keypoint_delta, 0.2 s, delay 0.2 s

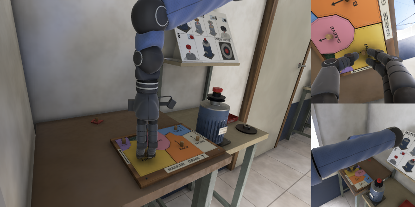R -15 298 444, 0 100 -2, 17 -2 -99, 20, tips 0 -23 177, 15 19 178, -15 19 178. Camera 337, 2 32 95, 100 -6 0

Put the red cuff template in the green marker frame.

R479468522497500494502500504t500502500i500500500m500501500
